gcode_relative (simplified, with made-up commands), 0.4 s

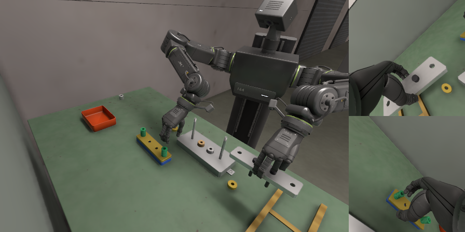R 607 -179 943, -2 -7 -100, 95 -32 0, 42, tips 12 12 104, 20 67 105, 6 67 105, -8 33 55, -18 32 49. L 645 120 1010, 0 0 -100, -95 30 0, 43, tips 13 -11 105, 20 -67 106, 6 -67 105, -8 -36 47, -18 -35 42. Camera 1062 68 1368, -74 -40 -54, -51 86 7

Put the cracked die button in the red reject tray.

T1 G91 G1 X-64.6 Y54.2 Z-20.7 A-2.8 B0.6 C0.1 S43.0
T1 M100 (little) -0.6 0.9 1.1
T2 G91 G1 X-0.4 Y0.3 Z0.2 A0.0 B0.0 C0.0 S28.2
T2 M100 (thumb) -1.2 0.0 -0.1
